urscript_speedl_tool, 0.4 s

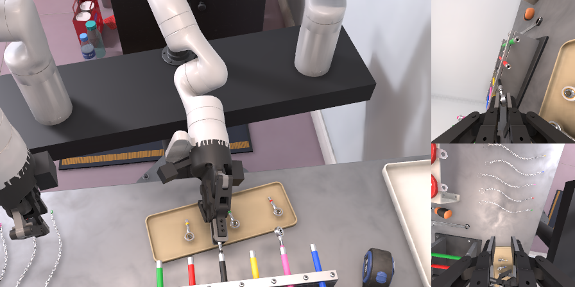R -258 594 290, 0 100 0, -29 0 96, 27. L 0 713 324, 11 14 -98, -31 95 10, 9. Camera 1609, -1 82 57, 100 1 0

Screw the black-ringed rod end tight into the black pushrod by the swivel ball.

speedl(in_tool([0.000, 0.000, 0.000, 0.00, 0.00, 0.00]), a=5) # right
rq_move(174) # right
speedl(in_tool([0.000, -0.001, 0.001, 0.00, 0.00, 0.66]), a=5) # left
rq_move(183) # left
